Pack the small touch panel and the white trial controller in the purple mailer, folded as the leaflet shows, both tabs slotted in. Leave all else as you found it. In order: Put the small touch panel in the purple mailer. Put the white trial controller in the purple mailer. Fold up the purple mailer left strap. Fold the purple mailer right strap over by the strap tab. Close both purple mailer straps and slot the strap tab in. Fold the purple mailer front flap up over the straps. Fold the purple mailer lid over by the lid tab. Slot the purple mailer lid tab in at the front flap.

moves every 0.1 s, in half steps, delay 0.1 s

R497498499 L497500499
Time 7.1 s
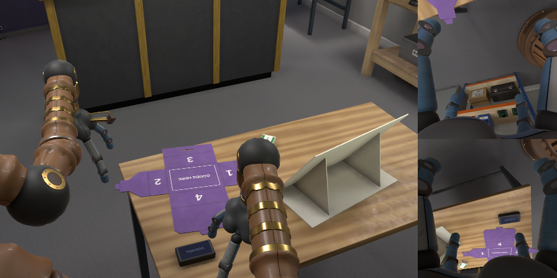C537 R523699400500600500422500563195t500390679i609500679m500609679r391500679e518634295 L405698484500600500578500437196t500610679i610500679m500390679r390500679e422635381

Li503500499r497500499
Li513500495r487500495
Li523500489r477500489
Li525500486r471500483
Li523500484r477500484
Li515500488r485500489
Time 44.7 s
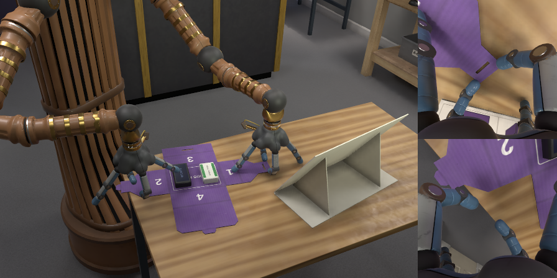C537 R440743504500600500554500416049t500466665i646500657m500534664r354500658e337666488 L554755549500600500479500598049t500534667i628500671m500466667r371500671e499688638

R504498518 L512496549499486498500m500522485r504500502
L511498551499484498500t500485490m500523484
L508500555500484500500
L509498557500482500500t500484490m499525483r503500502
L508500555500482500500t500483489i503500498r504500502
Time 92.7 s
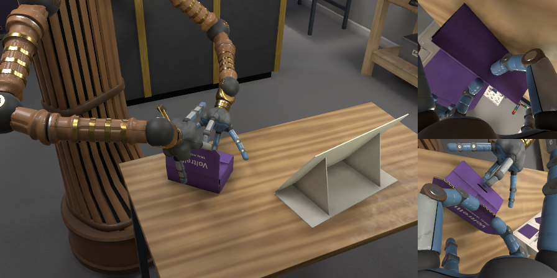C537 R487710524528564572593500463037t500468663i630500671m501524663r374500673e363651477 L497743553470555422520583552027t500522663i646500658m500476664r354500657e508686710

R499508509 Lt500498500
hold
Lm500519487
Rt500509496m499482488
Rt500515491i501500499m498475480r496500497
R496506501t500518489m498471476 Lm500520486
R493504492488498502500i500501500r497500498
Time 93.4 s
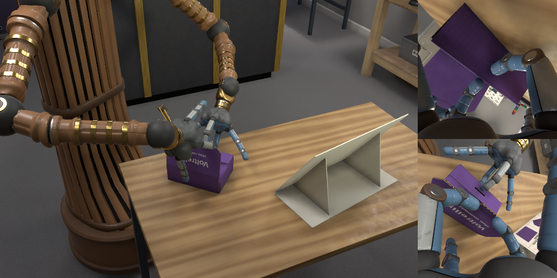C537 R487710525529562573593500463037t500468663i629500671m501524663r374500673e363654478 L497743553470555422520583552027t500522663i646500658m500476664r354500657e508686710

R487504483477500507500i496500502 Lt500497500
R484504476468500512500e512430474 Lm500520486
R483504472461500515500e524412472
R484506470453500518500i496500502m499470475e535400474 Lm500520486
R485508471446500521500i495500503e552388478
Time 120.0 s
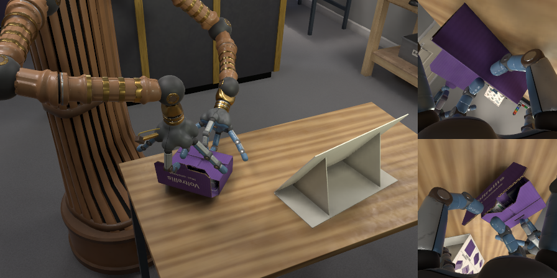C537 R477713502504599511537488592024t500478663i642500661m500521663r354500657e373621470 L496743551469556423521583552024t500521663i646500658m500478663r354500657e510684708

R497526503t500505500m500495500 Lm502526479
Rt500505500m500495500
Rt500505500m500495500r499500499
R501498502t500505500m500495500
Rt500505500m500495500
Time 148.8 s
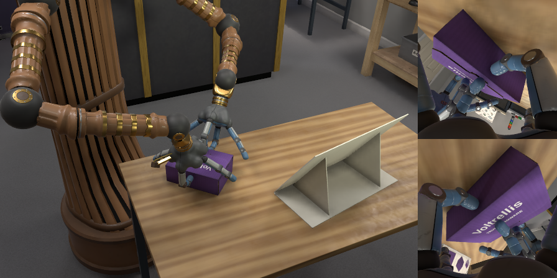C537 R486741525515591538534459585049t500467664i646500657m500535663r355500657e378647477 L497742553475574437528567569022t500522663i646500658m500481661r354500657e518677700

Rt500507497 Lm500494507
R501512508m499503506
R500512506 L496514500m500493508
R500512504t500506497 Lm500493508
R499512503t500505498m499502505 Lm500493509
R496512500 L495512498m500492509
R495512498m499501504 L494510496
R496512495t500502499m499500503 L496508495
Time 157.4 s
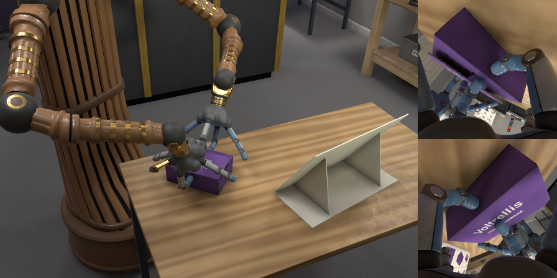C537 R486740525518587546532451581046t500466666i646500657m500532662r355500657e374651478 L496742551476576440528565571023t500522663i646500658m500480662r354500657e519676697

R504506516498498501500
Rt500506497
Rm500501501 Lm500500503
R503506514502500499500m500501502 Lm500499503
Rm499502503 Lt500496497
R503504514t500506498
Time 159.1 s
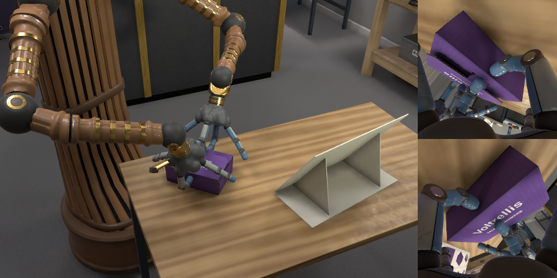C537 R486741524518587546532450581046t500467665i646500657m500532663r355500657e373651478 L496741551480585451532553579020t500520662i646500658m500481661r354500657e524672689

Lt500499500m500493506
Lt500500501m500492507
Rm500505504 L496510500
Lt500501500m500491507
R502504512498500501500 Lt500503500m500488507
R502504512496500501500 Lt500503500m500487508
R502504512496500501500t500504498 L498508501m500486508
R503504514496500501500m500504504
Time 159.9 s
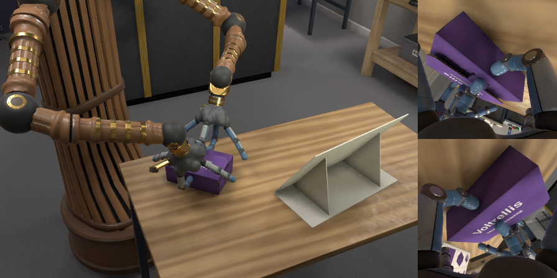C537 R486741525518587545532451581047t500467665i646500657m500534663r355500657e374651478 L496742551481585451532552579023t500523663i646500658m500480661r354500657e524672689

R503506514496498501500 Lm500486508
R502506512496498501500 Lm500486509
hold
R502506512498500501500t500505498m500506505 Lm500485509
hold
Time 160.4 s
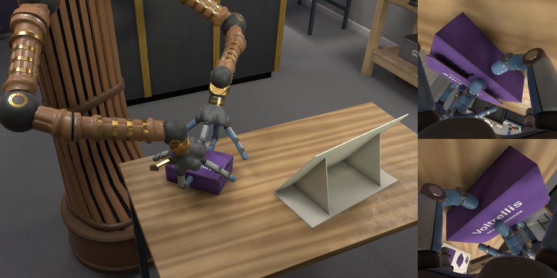C537 R486741525517588543533453582047t500466666i646500657m500533662r355500657e375650478 L496742552481585452532552579026t500524663i646500658m500478661r354500657e524671689

hold
Lm500485510
L497508497m500485510
L496510495
Rm500507506 L494512496m500484510
L494514496
hold
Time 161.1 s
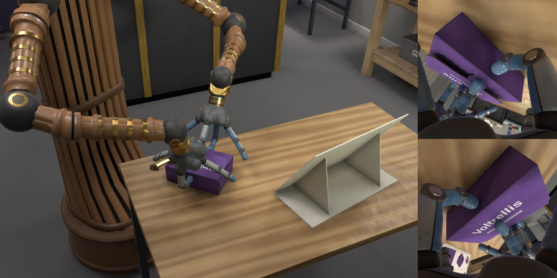C537 R486741525517589543533454582048t500466666i646500657m500534663r355500657e375650478 L496742552481585451532553579028t500524663i646500658m500476662r354500657e524672689

L496516495
Lm500485510
L494514496
hold
Rt500506498 Lm500486511
L494514496500500500500
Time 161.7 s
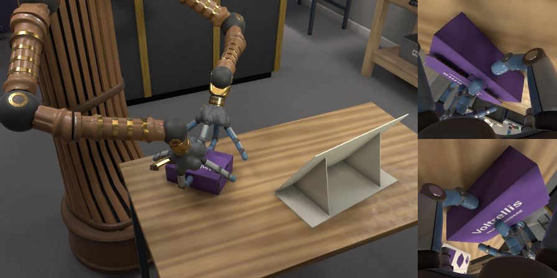C537 R486741525517589543533454582048t500466666i646500657m500533663r355500657e375650478 L497742552480585451532553579029t500524663i646500658m500475662r354500657e524672689

L494514496497500503500m500492506
Rm501506504 L495514498493500505500t500498498i499500501m499501500r503500503
L495512498491500504500t500497498i495500504m500503499r506500505e491510510
R501506515t500505498 L496510500489500504500i493500506m500503499r508500506
L498508501489500504500i493500506r508500506
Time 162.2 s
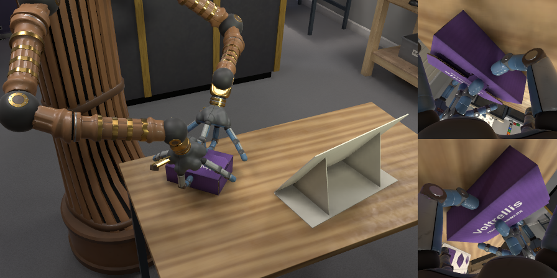C537 R486741525517589543533454582048t500467666i646500657m500535663r355500657e375650478 L496742551478580445530559575026t500522661i645500659m500477660r356500659e521674693

L497508499487500505500i493500506r507500505
R502504510t500503499m500501501 L497508499487500505500i495500503m500503500r505500504
Rt500501500m500498499 L498506501489500504500i498500501r505500504
Rm500497498 L498504501491500504500t500500501m500505498r505500504
Rt500500501m500496497 Lt500500502i495500503r505500503
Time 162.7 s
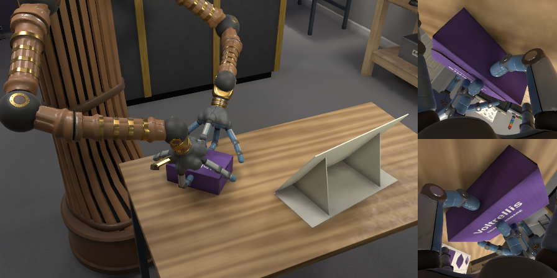C537 R486741526517589542533454583050t500468665i646500657m501538666r354500657e375650478 L496743551474572436527569567026t500521660i634500667m500476661r366500667e517678700

R501502508t500501501
Rt500502500m499497498 L497504499
Rt500502500
Rt500502501
R500502506498498501500
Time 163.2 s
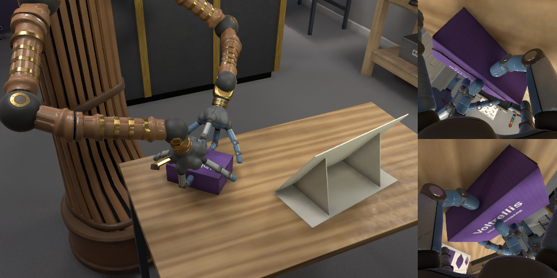C537 R486741526517589542533455583047t500467665i646500657m500533663r354500657e376650478 L496743551474571435526570566025t500521660i630500669m500476661r371500670e517678701

R501504508496498501500 Lt500501502i499500501m500506496
R501506508494500502500t500501500
R500506506493500503500e521488499
R500508506493500503500m500500501
R500508506494500502500
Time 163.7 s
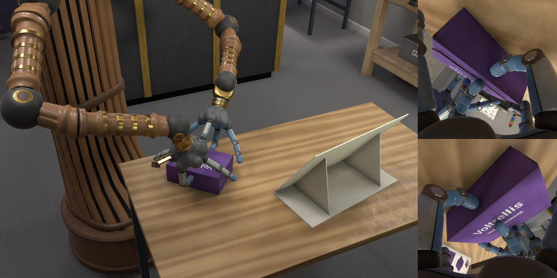C537 R486742526515592537534460585047t500466667i646500657m500533661r354500657e378647477 L496743551474571435527570566023t500521660i629500670m500478660r371500670e517678701

R500508504496500501500t500501499m500501503
hold
Rm500502504
Rm500502505
R496506501t500500501m500506509 L498502501m500503499
R493492494t500499501m500507510 L501490508t500500501m500501500
R491474482m500509511 L505474519t500500499m500499500
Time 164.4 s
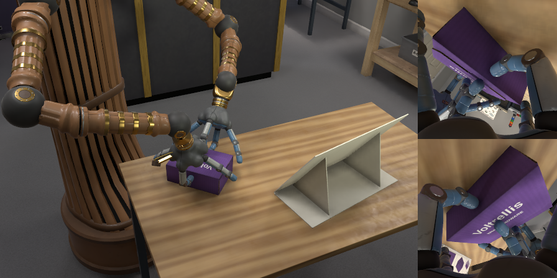C537 R486741526515592536534461586046t500466667i646500657m500532661r354500657e379646477 L496743551474571435526570566023t500521661i629500670m500478660r371500670e517678701

R488454473497498503500t500493507m501514513 L509456531t500505499i505500497m500494501r495500497
R485438465494498502500t500497503m500500499e492452484 L512446538504500499500t500505501i511500493m500495503r489500493
R481434462491500504500t500494504m500501501e496442482 L514442542509500496500t500510502i513500491m500490503r488500492
R483436460487500505500t500498501e501442485 L513442540513500495500t500505502i511500491m500495503r489500492
R486444463486500508500t500494506m500507507e508444488 L515446539516500496500t500508503i507500494m500491504r493500494
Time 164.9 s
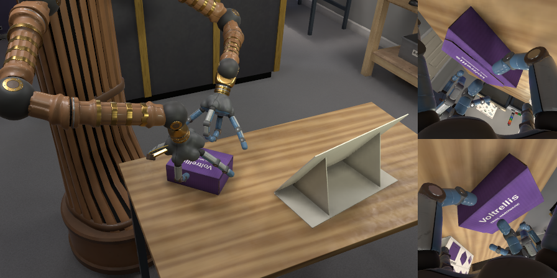C537 R483729518513594532534465587059t500461671i646500657m500540672r354500657e375636473 L499732559475573437527568568034t500527662i638500664m500474661r362500664e520672708

R488452468484500508500t500501500m500500501 L514450537518502496500t500502500i505500496m500497500r495500496
R489464476483500506500t500495505m500504505 L512458532517502494500t500505503m500494503
R490474480485500506500t500495503m500503502 L509468524515500494500t500503502m500496503
R494486489491500504500 L505482513509500496500t500503502
Rm500502501
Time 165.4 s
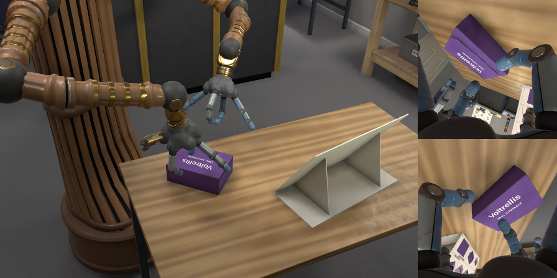C537 R480718509507598518536480591072t500454678i646500657m500546678r354500657e376623471 L503720569479583448530556577050t500535665i645500658m500465665r354500658e528659709

hold
hold
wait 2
L497498503
L497500503
hold
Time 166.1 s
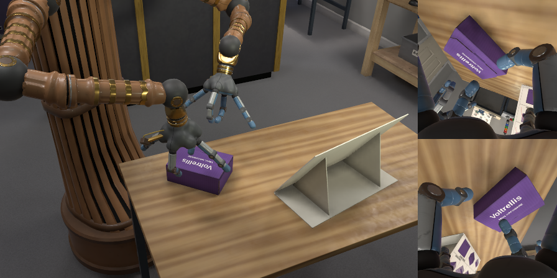C537 R480717508507598517536482591077t500452678i646500657m500548679r354500657e377622471 L503719569480584449531555578053t500536665i646500658m500463667r354500658e528658709

hold
hold
hold
hold
L499498503
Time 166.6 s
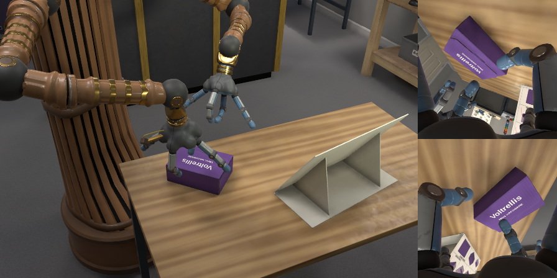C537 R480717508507598517536482591077t500452678i646500657m500548679r354500657e377622471 L503719569480584449531555578053t500536665i646500658m500463667r354500658e528658709

hold
hold
hold
hold
hold
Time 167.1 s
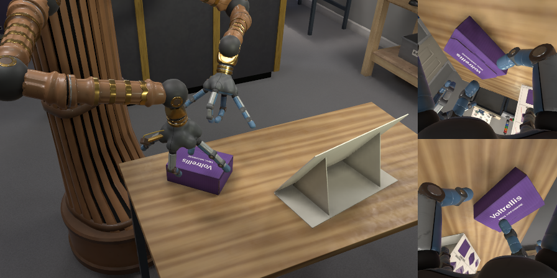C537 R480717508507598517536482591077t500452678i646500657m500548679r354500657e377622471 L503719570480584449531555578053t500536665i646500658m500463667r354500658e528658709

done
